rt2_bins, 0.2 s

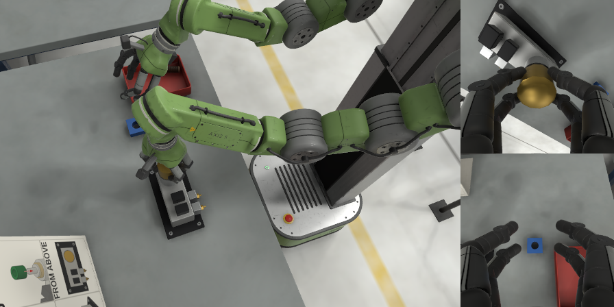R 650 -169 197, 64 1 -77, 2 -100 0, 50, tips 18 -33 146, 18 33 147, -18 33 146, -18 -32 146. L 612 39 131, 0 0 -100, 65 -76 0, 27, tips 20 20 145, 18 -22 146, -18 -21 145, -18 20 145. Base. Camera 652 389 966, -21 -37 -91, -94 33 9

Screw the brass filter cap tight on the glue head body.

0 128 128 128 128 128 128 154 128 128 128 128 128 128 128 128 128 128 128 128 128 128 128 128 128 120 231 128 141 137 128 110 143 128 110 143 128 145 142 128 128 128
